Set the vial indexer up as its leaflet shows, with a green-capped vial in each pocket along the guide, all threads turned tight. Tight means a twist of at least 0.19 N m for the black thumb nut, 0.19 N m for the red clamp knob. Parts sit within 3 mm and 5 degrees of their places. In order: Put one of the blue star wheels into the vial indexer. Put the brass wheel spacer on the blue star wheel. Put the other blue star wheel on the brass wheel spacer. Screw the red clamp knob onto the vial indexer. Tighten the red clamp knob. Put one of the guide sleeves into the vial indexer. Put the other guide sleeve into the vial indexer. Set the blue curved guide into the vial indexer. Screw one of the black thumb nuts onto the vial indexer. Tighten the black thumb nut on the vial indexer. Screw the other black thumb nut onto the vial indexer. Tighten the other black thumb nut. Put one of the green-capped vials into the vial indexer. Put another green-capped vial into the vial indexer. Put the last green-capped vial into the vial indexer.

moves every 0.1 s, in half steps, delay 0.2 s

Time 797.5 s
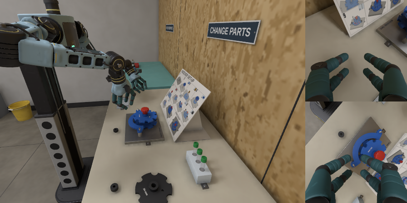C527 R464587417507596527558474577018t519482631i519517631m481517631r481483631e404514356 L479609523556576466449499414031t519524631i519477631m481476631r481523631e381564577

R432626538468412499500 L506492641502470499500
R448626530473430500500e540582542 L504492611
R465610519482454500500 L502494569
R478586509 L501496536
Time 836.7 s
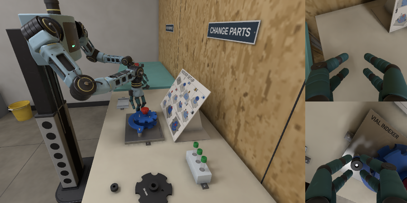C527 R475615463500600499572499431014t519485631i519515631m481515631r481485631e424562406 L482607557562576482473500404031t519524631i519477631m481476631r481523631e374557587

R498498496503362501500e529468478
R499498498503362501500
R499502498500362500500
R499504498500364500500
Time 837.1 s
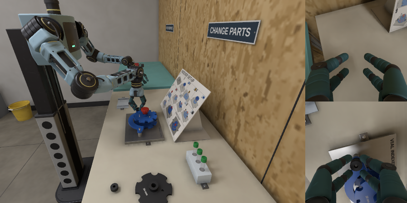C527 R475615463500600500600500497014t519485631i519515631m481515631r481485631e428558402 L482607557562576482473500404031t519524631i519477631m481476631r481523631e374557587

R499508498500380500500
R496510497501404502500t500505500i500495500m500496500r500505500
R497508499501436502500
Ri500495500m500496500r500505500
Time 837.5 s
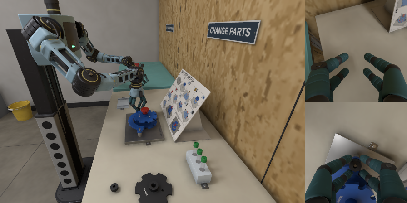C527 R476616463500600500575500566013t519485631i519515631m481515631r481485631e432553400 L482607557562576482473500404031t519524631i519477631m481476631r481523631e374557587

R499500498500486500500t500505500i500495500m500496500r500505500
Rt500505500i500495500m500496500r500501500
Rt500505500i500495500m500496500
R497500499500504500500t500504500i500495500m500496500
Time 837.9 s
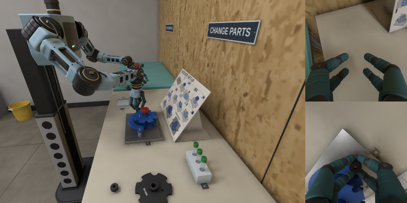C527 R475617462500600500564500577002t519491631i519510631m481511631r481489632e432552400 L482607557562576482473500404031t519524631i519477631m481476631r481523631e374557587

R497500499500526500500m500495500
R497500499500552500500t500503499i500495498m500496499r500506498
R497500499500586500500t500507496i500489494m500491495r500512495
R497500499500612500500t500508495i500488493m500490494r500513494
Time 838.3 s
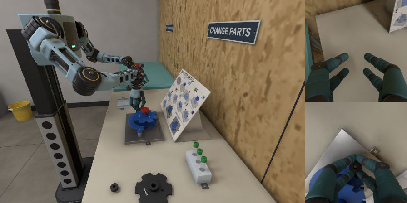C527 R476617463500600500569500573000t519494632i519507632m481508631r481489632e432552400 L482607557562576482473500404031t519524631i519477631m481476631r481523631e374557587

R497498499499630498500t500510495i500485492m500488493r500514493e483522511
R498498501499638498500t500511495i500484492m500488494r500513494
R496498502499640498500t499512495i500482491m500487494r500513494
R496498502499640498500t499514494i500481490m500485493r500514493
